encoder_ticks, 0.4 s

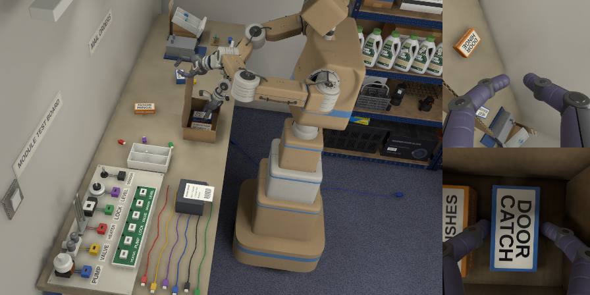R joints 78 -11 -120 55 -52 -19 -111, 496 -38 28, 42 0 -91, 2 -100 1, 57, tips 0 -37 146, 0 37 147. L joints 96 13 -93 87 -46 -42 -51, 609 23 332, 82 -29 -49, 46 -16 87, 15, tips 0 16 146, 0 -15 147. Torso joints 567. Base. Camera 330 1589 1428, 3 -71 -70, -99 -12 8
2940,1918,681,2678,1456,1835,788,57,0,-37,146,0,37,147,3135,2195,989,3040,1529,1569,1473,15,0,16,146,0,-15,147,567,0,0,2048

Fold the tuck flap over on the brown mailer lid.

2974,1934,704,2736,1422,1826,817,57,0,-38,146,0,36,147,3133,2192,988,3038,1530,1567,1472,15,0,17,146,0,-15,147,567,0,0,2048
